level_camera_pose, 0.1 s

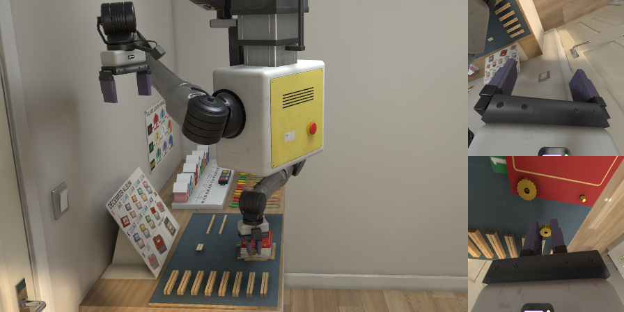R 40 786 1601, -1 100 0, 97 1 23, 19. L -258 184 1221, 3 100 -1, -62 1 -78, 94. Base. Camera 855, -1 27 96, 100 3 0
R510696650499600500597501523019 L435546555503600499438501422094 B500500500

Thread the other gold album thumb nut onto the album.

R512694652500600500576500565000
